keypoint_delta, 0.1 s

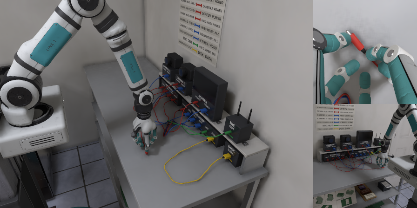R -53 712 792, 0 100 -2, -23 2 97, 52, tips 0 -44 147, 15 -5 147, 17 23 147, -17 24 147, -15 -5 146. Base. Camera 755, 0 53 85, 100 0 0

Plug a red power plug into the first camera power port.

R500515499501499505504499496t500500500i500500500m500500500r500499500l499500500 B500500500
